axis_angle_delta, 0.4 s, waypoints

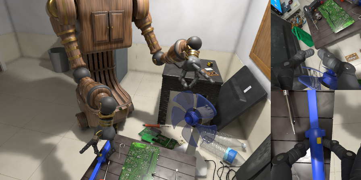R 586 -241 22, 23 -24 -94, -71 -70 1, 18, tips 0 -19 144, 23 96 135, 0 18 146, -23 95 135. L 625 181 289, 54 -57 -62, -84 -27 -48, 6, tips 0 13 145, 23 -103 129, 0 -11 147, -23 -103 129. Camera 1121 -414 685, -73 45 -51, 51 86 3

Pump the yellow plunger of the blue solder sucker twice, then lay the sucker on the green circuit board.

right position: 0.2 0.0 3.3; rotation: -0.35 -0.63 0.70 0.7; gripper: 0.3; thumb: 0.0 2.9 -1.5; index: 0.0 -0.6 0.4; middle: 0.0 -4.3 -2.7; ring: 0.0 -0.9 0.5
left position: 0.0 -0.1 0.0; gripper: 0.6; thumb: 0.0 0.0 -0.1; index: 0.0 0.0 0.0; middle: 0.0 0.0 0.0; ring: 0.0 0.0 0.0
